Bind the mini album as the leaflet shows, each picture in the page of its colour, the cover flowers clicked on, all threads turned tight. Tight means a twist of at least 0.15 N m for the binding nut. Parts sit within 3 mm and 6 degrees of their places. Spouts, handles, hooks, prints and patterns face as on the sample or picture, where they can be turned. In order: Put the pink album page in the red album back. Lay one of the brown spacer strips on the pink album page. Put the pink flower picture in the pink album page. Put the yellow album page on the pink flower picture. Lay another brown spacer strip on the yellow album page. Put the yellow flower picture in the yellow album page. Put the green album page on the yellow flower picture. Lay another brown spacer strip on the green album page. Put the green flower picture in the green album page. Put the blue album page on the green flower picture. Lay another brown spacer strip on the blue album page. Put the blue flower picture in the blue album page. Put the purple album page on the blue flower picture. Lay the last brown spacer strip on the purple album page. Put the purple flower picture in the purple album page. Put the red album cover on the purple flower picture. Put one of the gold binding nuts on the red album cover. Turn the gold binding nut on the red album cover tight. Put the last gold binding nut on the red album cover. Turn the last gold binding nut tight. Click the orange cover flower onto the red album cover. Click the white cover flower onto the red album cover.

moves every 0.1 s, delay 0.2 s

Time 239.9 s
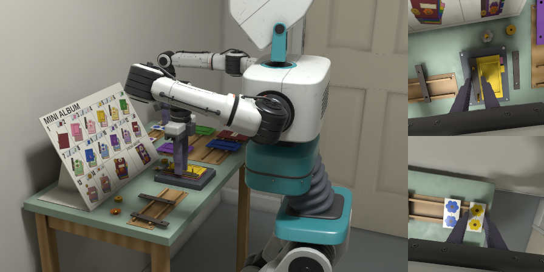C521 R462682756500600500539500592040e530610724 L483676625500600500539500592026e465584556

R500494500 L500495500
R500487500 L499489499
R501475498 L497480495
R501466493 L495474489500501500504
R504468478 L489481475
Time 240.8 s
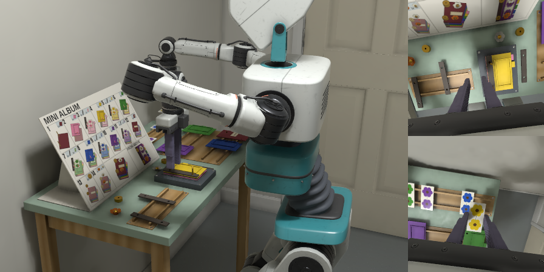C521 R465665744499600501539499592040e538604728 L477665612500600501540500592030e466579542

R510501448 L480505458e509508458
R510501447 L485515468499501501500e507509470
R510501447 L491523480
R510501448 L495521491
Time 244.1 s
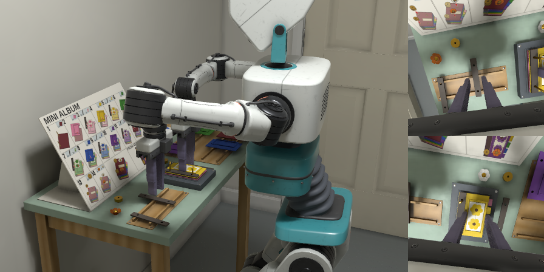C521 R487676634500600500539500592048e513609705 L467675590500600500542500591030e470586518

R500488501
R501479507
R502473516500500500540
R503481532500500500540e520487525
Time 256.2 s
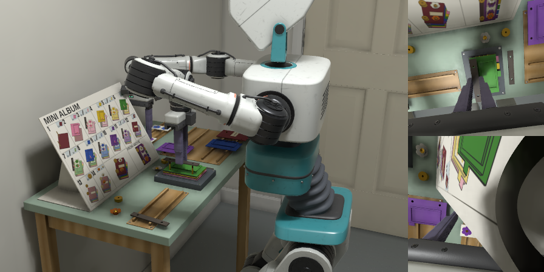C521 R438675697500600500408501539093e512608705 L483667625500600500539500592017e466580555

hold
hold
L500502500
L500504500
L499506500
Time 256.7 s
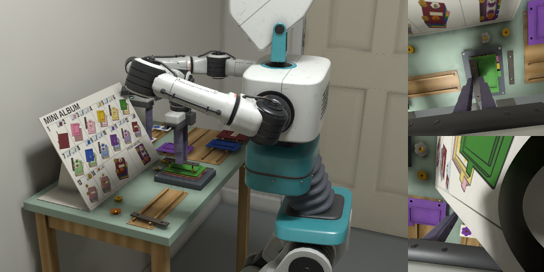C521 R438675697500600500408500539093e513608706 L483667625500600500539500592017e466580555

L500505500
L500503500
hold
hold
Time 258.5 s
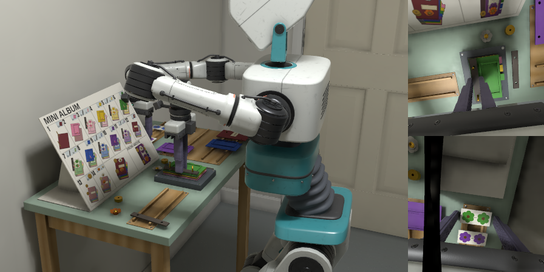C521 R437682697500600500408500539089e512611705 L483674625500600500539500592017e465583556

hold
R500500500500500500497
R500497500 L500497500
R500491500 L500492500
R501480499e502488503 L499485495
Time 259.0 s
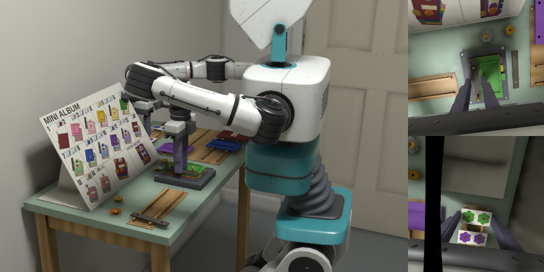C521 R437682697500600500408500539080e512611705 L483674625500600500539500592026e465583556

R504468498e503481506 L496478487500501500500
R514465494 L492481475500501500504
R529472487 L489492462500502500500
R541483481 L486499454500502500500
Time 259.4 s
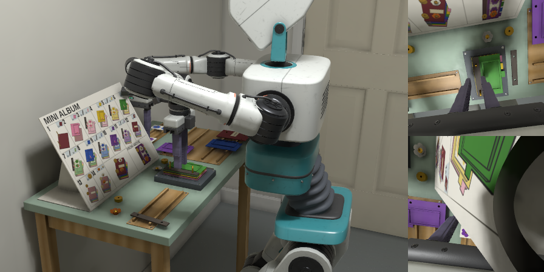C521 R438673696500600500408500539080e513606706 L482668623500600500540500592026e466579552

R547493477 L486502451500502500500e506503449
R546499471 L486503452499502500500e509503450
R542501465 L485503452499502500500e512508451
R535501459 L485503452499502500500e516509451
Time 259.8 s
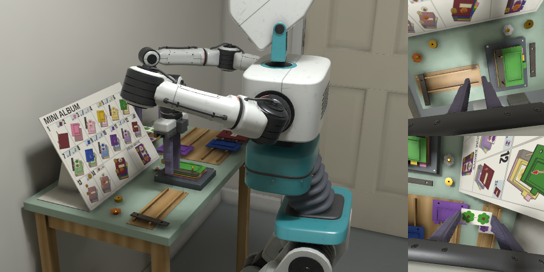C521 R454665689499600501408499539080e524604718 L477666603500600501543499590030e467580531

R529501454e496499497 L485503452499502500500e520510452
R525501450e489498491 L485503452499502500500e523512454
R522501449e483499485 L486503452499502500500
R521500450e482501484 L487506456499502500500
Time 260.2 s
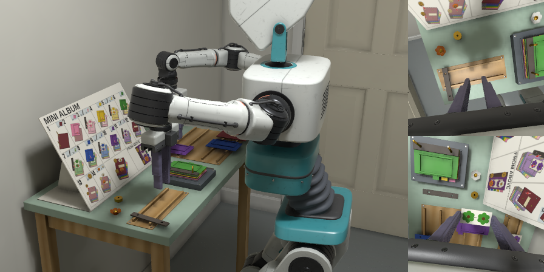C521 R470665672499600501408499539080e527604721 L471668582500600501545499589030e475584508

R521500450e480499480 L489512465
R520501452499499500500 L493515477499501501500
R519501455 L497514490
R514506465 L499509498
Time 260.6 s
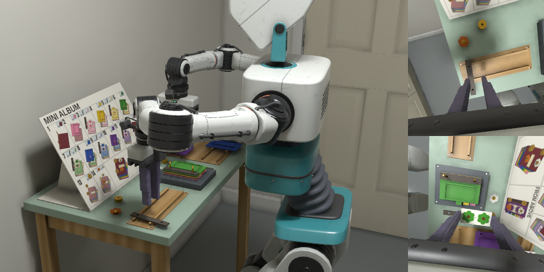C521 R481665650499600501408499540080e519603714 L465671563501600501548499588030e486591492

R508516480
R503520492
R501517498
R500511500
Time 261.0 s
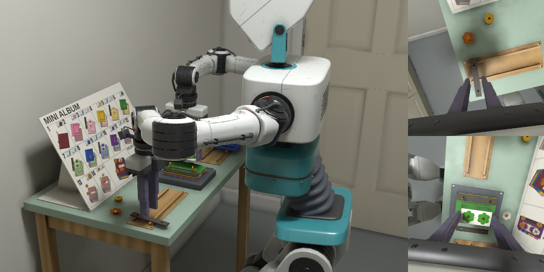C521 R487668635499600501408499539080e513605705 L464675560500600500549500587030e487593490

R500505500 L500500500
hold
hold
R499502501
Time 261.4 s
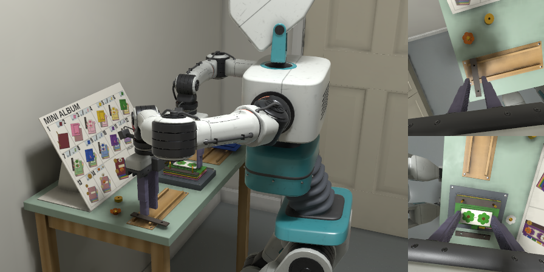C521 R487674634500600500408500539080e512608705 L464675560500600500548500587030e487593490

R499504501500501500508
hold
hold
R500500501
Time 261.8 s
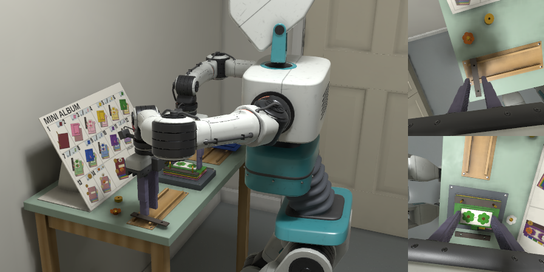C521 R487675634500600500408500540080e513608705 L464675560500600500548500587030e487593490

hold
hold
R500499500
R500495500
R500489501500501500500
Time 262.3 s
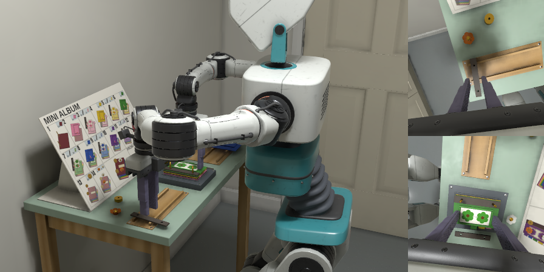C521 R487675635500600500408500540088e513608705 L464675560500600500548500587030e487593490

R503481506500504500500
R507478512500509500503
R510485519500513500500
R512494523500516500500
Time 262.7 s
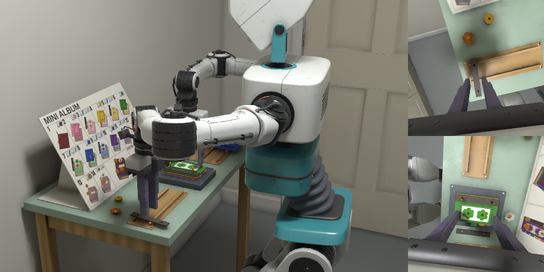C521 R488670636500600500409500542088e513606706 L464675560500600500548500587030e487593490

R513500524500518499500
R513502524500518499500e520497520
R513502525500517500500
R513502525500517500500
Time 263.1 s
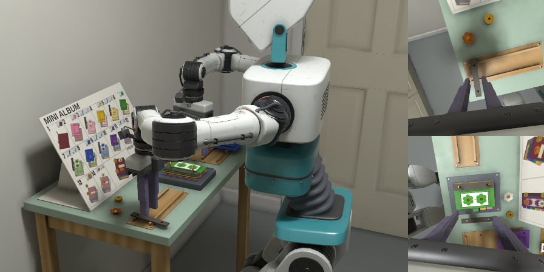C521 R492666645499600500422500562091e520604715 L464675560500600500548500587030e487593490

R512502524500518500500
R512501524500518499500
R513502525500517499500
R513502525500517500500
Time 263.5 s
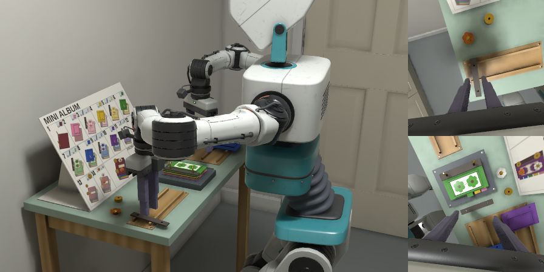C521 R498667656499600500442500581091e531604724 L464675560500600500548500587030e487593490

R513502525501518500500
R513501525501518499500
R513501524500517499500
R512502524500517500500
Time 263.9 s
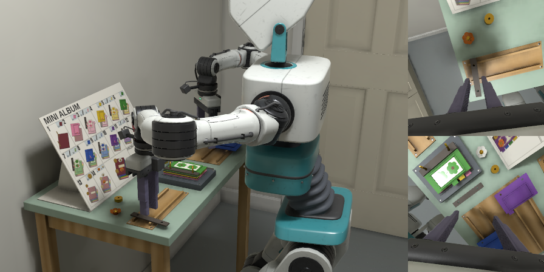C521 R504667667499600500466500594091e543605731 L465675560500600500548500587030e487593490

R513502525500517500500
R513502525500517500500
R513502524500518500500
R512501524501518500500
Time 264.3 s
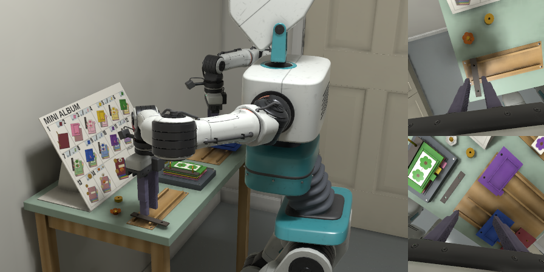C521 R509668678500600500492500600091e557606737 L464675560500600500548500587030e487593490

R512501525501517499500
R513503524500517499500
R512509522500515500500
R509514518500512500500
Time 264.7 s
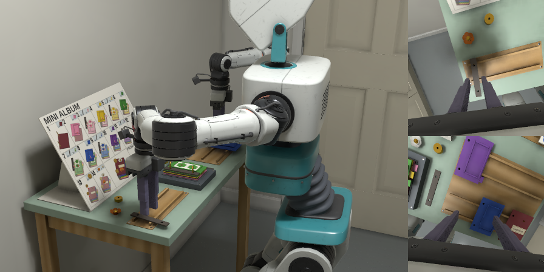C521 R514669689500600500519500598091e571606739 L464675560500600500548500587030e487593490

R505514511500508500500
R502512504
R501507501
R500502500
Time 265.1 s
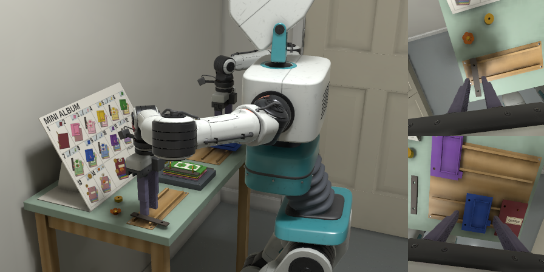C521 R518674697500600500538500593091e581606739 L464675560500600500548500587030e487593490

hold
hold
R500508500
R500515500500501500500
R500516499
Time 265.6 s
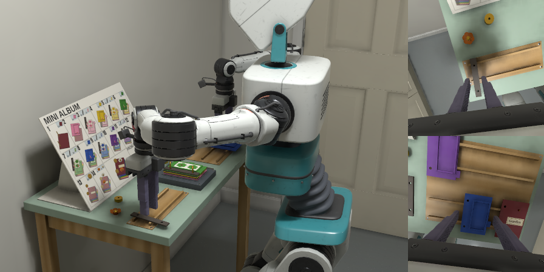C521 R518676697500600500538500593091e581607739 L464675560500600500548500587030e487593490

R500512500
R500507500
hold
hold
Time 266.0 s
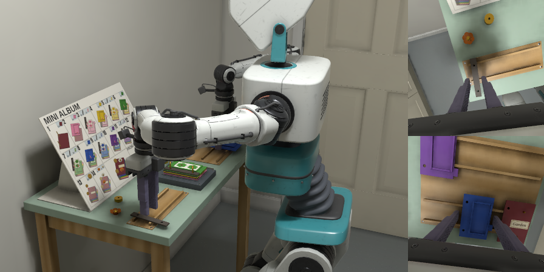C521 R519682697500600500539500592091e581608739 L464675560500600500548500587030e487593490

R500500500500500500484
hold
hold
hold
R500499500
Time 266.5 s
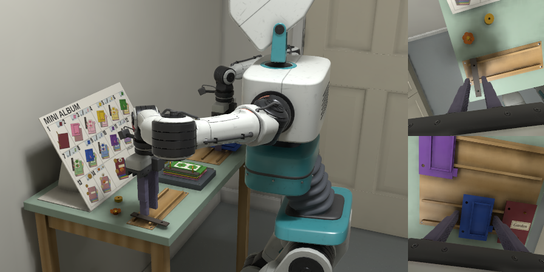C521 R518683697500600500539500592087e581608739 L464675560500600500548500587030e487593490

R500493500
R500485499500500500496
R498473497e496492501
R496464492e489490501
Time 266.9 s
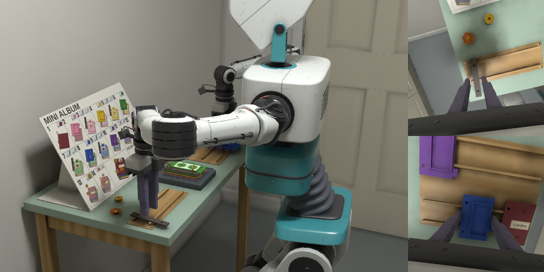C521 R519681697500600500539500592078e581608739 L464675560500600500548500587030e487593490

R488468478e470493501
R481478463e450495498
R476489454e439495494 Le500500500
R474497451e436497487
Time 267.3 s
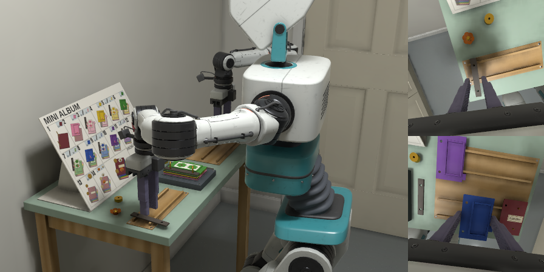C521 R516668692500600500539500592078e575605739 L465675560500600500548500587030e487593490

R474500451e438498481
R474500451
R474500450 L500500500
R474500450
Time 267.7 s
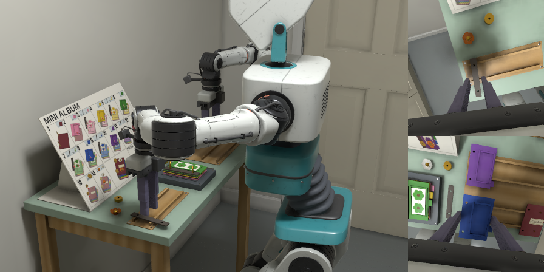C521 R505665671501600501539499592078e547603733 L464675560500600500548500587030e487593490

R474500451
R475500452
R477501455e466496463
R480502461
